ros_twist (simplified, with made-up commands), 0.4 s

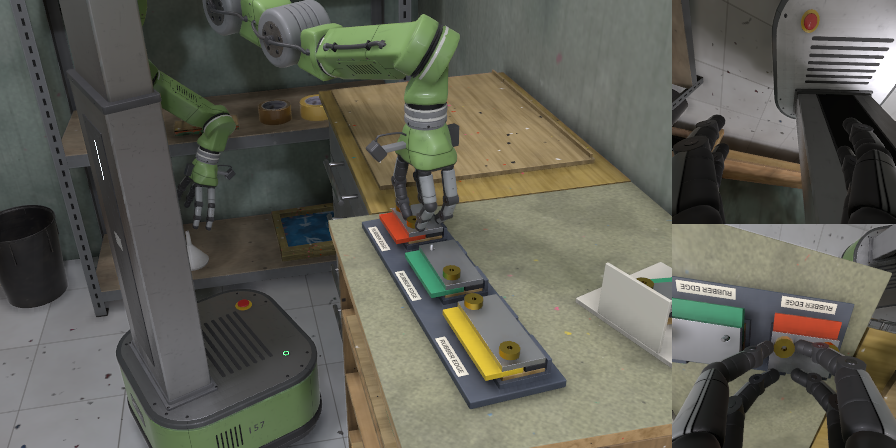R 140 -696 924, 0 0 -100, 13 99 0, 22, tips 18 -18 147, 18 20 147, -18 15 146, -18 -13 147. L 59 189 552, -42 0 -91, 0 -100 0, 126, tips 18 74 147, 18 -74 147, -18 -74 147, -18 74 147. Base. Camera -451 -1445 1465, 43 75 -50, 85 -53 -5

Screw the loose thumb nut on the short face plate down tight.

right_twist: {linear: {x: -0.009, y: -0.021, z: 0.001}, angular: {x: 0.01, y: 0.00, z: -1.20}}
right_gripper: {position: 0.001}
right_thumb: {thumb_x: 0.000, thumb_y: 0.065, thumb_z: -0.029}
right_index: {index_x: 0.000, index_y: -0.091, index_z: -0.046}
right_middle: {middle_x: 0.000, middle_y: -0.076, middle_z: -0.044}
right_ring: {ring_x: 0.000, ring_y: 0.078, ring_z: -0.047}
left_twist: {linear: {x: 0.000, y: 0.000, z: 0.000}, angular: {x: 0.00, y: 0.00, z: 0.00}}
left_gripper: {position: 0.126}
left_thumb: {thumb_x: 0.000, thumb_y: 0.000, thumb_z: 0.000}
left_index: {index_x: 0.000, index_y: 0.000, index_z: 0.000}
left_middle: {middle_x: 0.000, middle_y: 0.000, middle_z: 0.000}
left_ring: {ring_x: 0.000, ring_y: 0.000, ring_z: 0.000}
cmd_vel: {linear: {x: 0.000, y: 0.000}, angular: {z: 0.000}}
